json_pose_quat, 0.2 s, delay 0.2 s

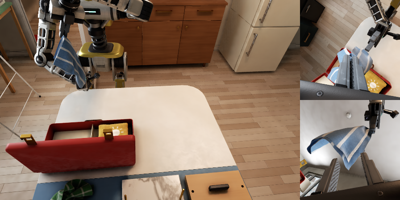R 411 -25 265, 57 9 82, -79 -21 57, 40. L 453 -19 480, -6 -41 -91, -47 82 -34, 3. Base. Camera 1200 312 841, -73 2 -68, 0 100 3
{"right": {"position": [0.411, -0.025, 0.265], "rotation": [0.589, 0.206, 0.220, 0.749], "gripper": 0.040}, "left": {"position": [0.453, -0.019, 0.480], "rotation": [0.081, 0.228, -0.950, 0.197], "gripper": 0.003}, "base": [0.000, 0.000, 0.000]}

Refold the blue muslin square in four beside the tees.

{"right": {"position": [0.416, -0.024, 0.271], "rotation": [0.610, 0.162, 0.158, 0.759], "gripper": 0.044}, "left": {"position": [0.452, -0.017, 0.498], "rotation": [0.067, 0.232, -0.940, 0.242], "gripper": 0.004}}
